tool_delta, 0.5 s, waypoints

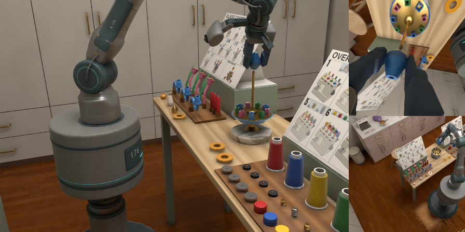R 242 289 1229, -6 86 50, -99 0 -12, 43. Base. Camera 1330, -2 36 93, 100 5 0

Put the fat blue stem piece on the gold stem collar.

R541501572500500500491
